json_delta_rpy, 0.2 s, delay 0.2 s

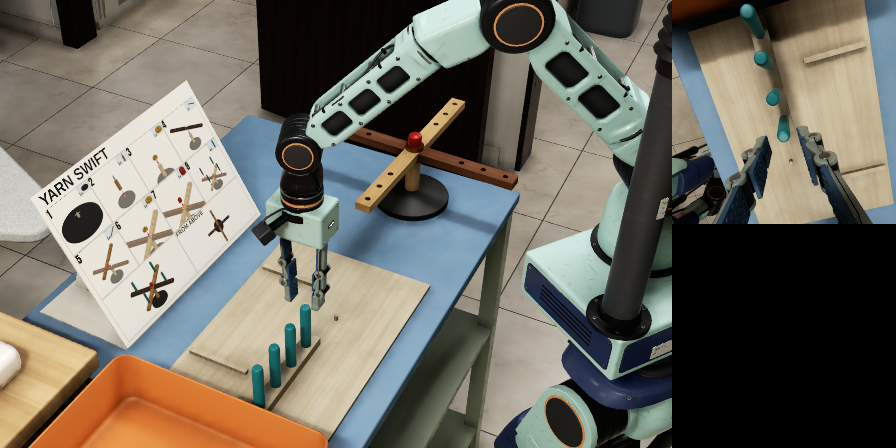R 261 461 141, -1 0 -100, 82 58 -1, 36. Base. Camera -788 954 1191, 70 -36 -62, -46 -89 1

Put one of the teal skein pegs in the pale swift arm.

{"arm": {"position": {"x": 0.0, "y": -0.3, "z": -34.2}}}
